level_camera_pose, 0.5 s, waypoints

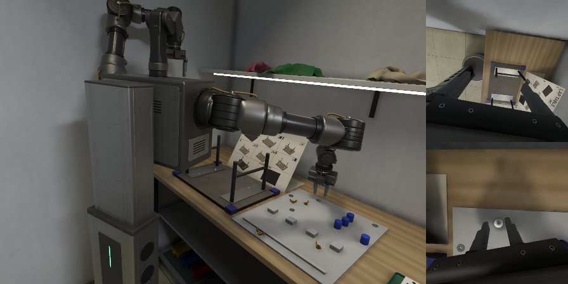R 531 522 1043, 16 96 22, 81 0 -59, 34. L -201 45 1339, 0 100 0, 83 0 55, 110. Base. Camera 573, 2 29 96, 100 -6 0
R633631511516596522581500441034 L450511585500600500583500555110 B500500500

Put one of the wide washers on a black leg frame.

R633635511516596522581500441034
